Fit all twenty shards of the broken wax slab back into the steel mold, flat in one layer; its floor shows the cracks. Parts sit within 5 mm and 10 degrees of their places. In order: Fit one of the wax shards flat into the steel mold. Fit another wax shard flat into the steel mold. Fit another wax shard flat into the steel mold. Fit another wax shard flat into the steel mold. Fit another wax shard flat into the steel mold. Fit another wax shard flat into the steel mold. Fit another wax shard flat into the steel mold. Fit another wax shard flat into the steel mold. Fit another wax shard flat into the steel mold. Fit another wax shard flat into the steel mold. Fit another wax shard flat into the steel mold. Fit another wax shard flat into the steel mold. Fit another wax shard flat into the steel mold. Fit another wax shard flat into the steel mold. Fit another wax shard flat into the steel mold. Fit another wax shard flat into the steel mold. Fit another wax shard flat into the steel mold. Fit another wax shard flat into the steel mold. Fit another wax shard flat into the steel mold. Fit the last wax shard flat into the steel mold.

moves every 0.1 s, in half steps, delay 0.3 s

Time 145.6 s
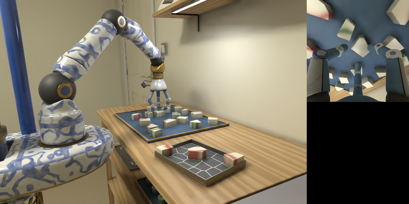C511 R504566527498600499586502551053t500465647i530517646m470517646e463465467

hold
R500506502
R502512504
R502522502
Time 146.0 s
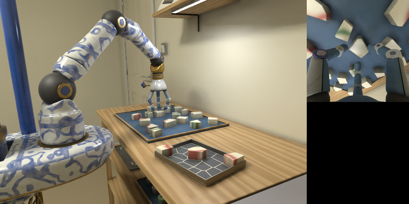C511 R504566528499600500586501551053t500465647i530517646m470517646e463466468

R500528500
R500520500
hold
hold
